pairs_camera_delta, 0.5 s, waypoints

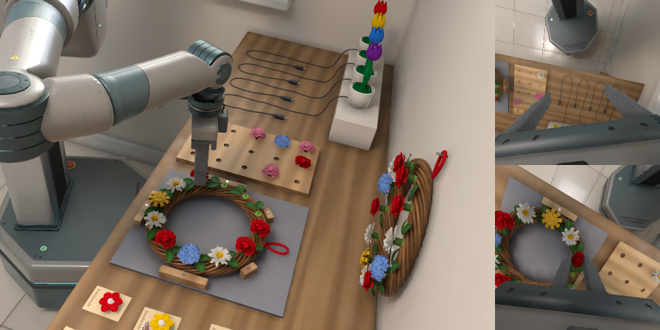R -101 19 991, -12 75 65, -8 -66 75, 27. L -48 -466 1167, -12 75 65, -8 -66 75, 128. Camera 728, 12 -75 -65

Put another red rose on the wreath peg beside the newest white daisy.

R: position x=+0 y=+2 z=+1 rotation rx=+0.1 ry=+0.0 rz=+0.0 grip=+30 | L: position x=+1 y=+0 z=+0 rotation rx=+0.0 ry=-0.1 rz=+0.0
